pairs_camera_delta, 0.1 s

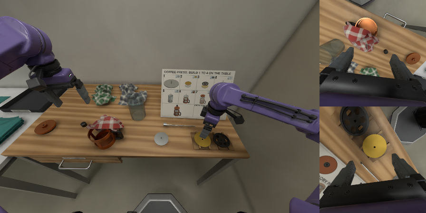R 226 102 523, 0 70 71, -49 62 -61, 94. L -339 -21 417, 0 70 71, -98 12 -13, 94. Base. Head 0 45. Camera 1403, 0 -71 -71

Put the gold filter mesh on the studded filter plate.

R: position x=+1 y=+11 z=+6 rotation rx=-0.1 ry=-5.7 rz=-5.7 | L: position x=+0 y=+0 z=+0 | base forward=+0 left=+0 turn_left=+0.0 | head pan=+0.1 tilt=+0.0
